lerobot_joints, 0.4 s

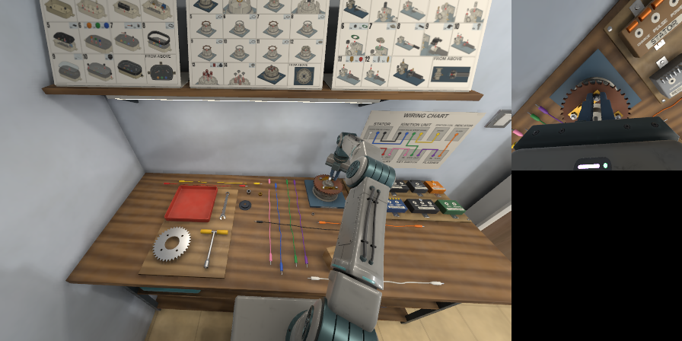R joints 26 66 19 46 -19 70 -153, 723 -226 100, 0 -1 -100, -61 -79 1, 12. Torso joints 591. Base. Head 2 41. Camera 8 154 760, 75 3 -66, 4 -100 0
{"j1.pos": 25.7, "j2.pos": 66.3, "j3.pos": 18.9, "j4.pos": 46.2, "j5.pos": -18.8, "j6.pos": 69.7, "j7.pos": -153.3, "grip.pos": 11, "t1.pos": 591.0, "forward.pos": 0.0, "left.pos": 0.0, "turn_left.pos": 0.0, "pan.pos": 2.3, "tilt.pos": 41.2}

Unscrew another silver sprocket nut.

{"j1.pos": 24.9, "j2.pos": 66.1, "j3.pos": 16.7, "j4.pos": 46.0, "j5.pos": -16.7, "j6.pos": 69.7, "j7.pos": -141.6, "grip.pos": 25, "t1.pos": 591.0, "forward.pos": 0.0, "left.pos": 0.0, "turn_left.pos": 0.0, "pan.pos": 2.3, "tilt.pos": 41.2}
